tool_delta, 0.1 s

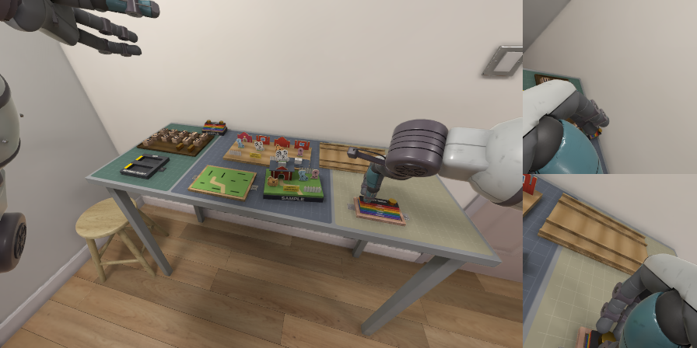R 322 402 415, 0 100 0, 50 0 87, 9, tips 20 44 153, 34 72 154, 9 75 154. L -228 4 443, 72 21 66, 69 -33 -64, 119, tips 21 14 152, 30 -130 154, 6 -130 154. Base. Camera 450, 0 62 79, 100 0 0

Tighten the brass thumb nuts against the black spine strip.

R500501502500500508491t505517494i498493498m500492496 L500500500t500500500 B500500500
